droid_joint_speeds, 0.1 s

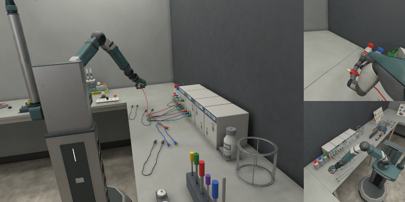R joints 49 43 102 -8 38, 505 -465 148, 41 8 -91, 20 -98 0, 2, tips 19 35 105, 20 58 108, 6 45 62. Torso joints 690. Base. Camera -1267 -335 588, 95 -12 -30, -15 -99 -8

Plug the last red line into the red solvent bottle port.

[0.01, -0.01, 0.02, -0.01, 0.00, 1.00, 0.000, 0.000, 0.000, 0.000, 0.000, 0.000, 0.000, 0.000, 0.000, 0.000, 0.224, 0.000, -0.01]
